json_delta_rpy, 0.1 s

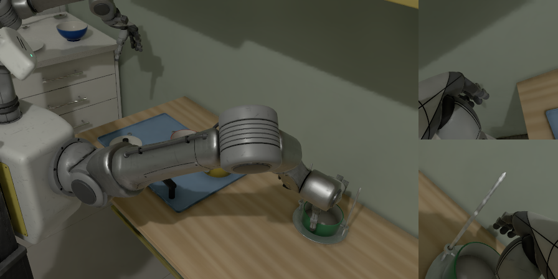R 469 -692 62, 22 -2 -98, 96 -16 22, 104, tips 7 -28 125, 25 132 122, 6 132 122, -11 133 118. L 666 115 271, 0 0 -100, -100 0 0, 104, tips 9 10 133, 25 -112 135, 6 -113 135, -11 -113 131. Base. Camera -427 -724 830, 75 34 -56, 45 -89 7

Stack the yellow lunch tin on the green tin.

{"right": {"position": {"x": 0.2, "y": -0.5, "z": 21.0}}}
